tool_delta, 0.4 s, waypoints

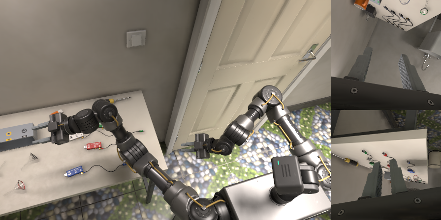R 216 1097 517, -75 64 18, 4 32 -94, 14. L -390 923 457, -93 34 -16, 24 22 -95, 46. Camera 1192, 10 83 55, 99 -11 0

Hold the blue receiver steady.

R479515523498485578500 L561530494487526500500
